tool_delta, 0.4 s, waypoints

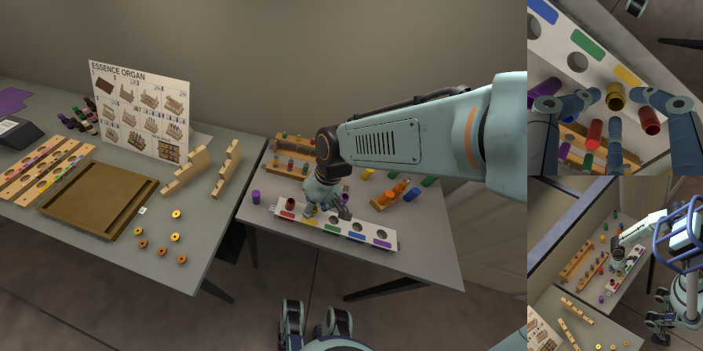R 147 515 266, 1 100 0, -99 1 16, 40, tips 0 -28 146, 24 14 146, -24 14 147. Base. Camera 592, 0 81 59, 100 0 0

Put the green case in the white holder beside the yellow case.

R481459458500500499500t500500501i500500500m500500500 B500500500
